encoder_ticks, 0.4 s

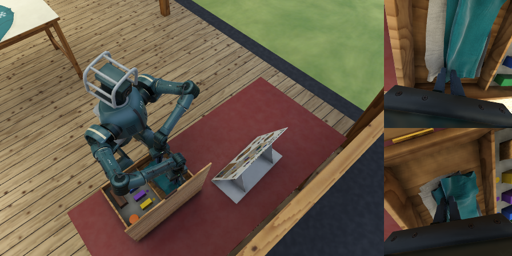R joints 102 29 -107 97 99 -89 -91, 452 -145 54, -8 -18 -98, -40 -90 20, 8. L joints 113 4 -111 111 -70 53 74, 296 -81 53, -8 -19 -98, -39 -90 20, 12. Torso joints 287. Base. Camera 892 -612 1485, -31 47 -82, 86 51 -3
3213,2383,829,3148,3177,1031,1009,8,3339,2093,784,3315,1251,2652,2893,12,287,0,0,2048

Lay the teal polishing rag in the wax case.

3209,2375,836,3141,3177,1037,1011,22,3344,2102,779,3322,1252,2660,2888,22,287,0,0,2048
